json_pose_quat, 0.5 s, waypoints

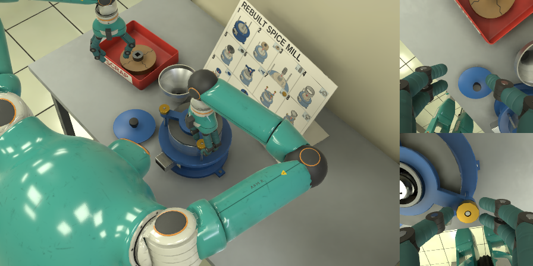R 368 -54 171, 0 0 -100, -30 -95 0, 32, tips 0 -25 145, 12 24 146, -12 24 146. L 440 318 203, 0 1 -100, 66 -76 0, 49, tips 0 34 145, 12 -32 147, -12 -32 146. Base. Camera -293 -529 1382, 46 34 -82, 60 -80 1
{"right": {"position": [0.368, -0.054, 0.171], "rotation": [0.002, 0.988, -0.154, -0.002], "gripper": 0.032, "thumb": [0.000, -0.025, 0.145], "index": [0.012, 0.024, 0.146], "middle": [-0.012, 0.024, 0.146]}, "left": {"position": [0.440, 0.318, 0.203], "rotation": [0.002, -0.937, -0.350, -0.003], "gripper": 0.049, "thumb": [0.000, 0.034, 0.145], "index": [0.012, -0.032, 0.147], "middle": [-0.012, -0.032, 0.146]}, "base": [0.000, 0.000, 0.000]}

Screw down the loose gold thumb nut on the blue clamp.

{"right": {"position": [0.367, -0.054, 0.171], "rotation": [0.002, 0.981, -0.193, -0.002], "gripper": 0.008, "thumb": [0.000, -0.020, 0.145], "index": [0.012, 0.018, 0.147], "middle": [-0.012, 0.018, 0.146]}, "left": {"index": [0.012, -0.032, 0.146]}}
